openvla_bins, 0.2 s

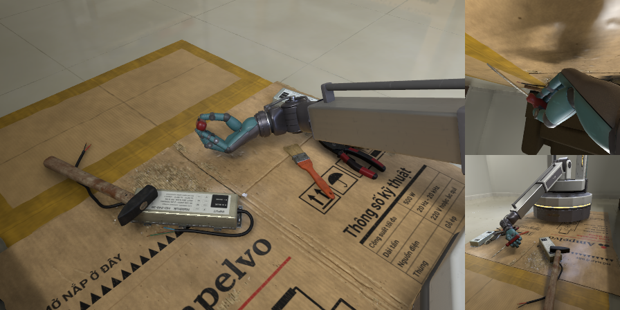R -74 -72 906, -93 -36 -13, -38 89 26, 17, tips 14 27 122, 22 58 122, 4 59 122, -13 57 119, -28 56 107. Camera 655, 0 -73 -68

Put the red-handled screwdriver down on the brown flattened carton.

128 130 129 128 128 128 3 128 128 128 128 128 128 128 128 128 128 128 128 128 128 128
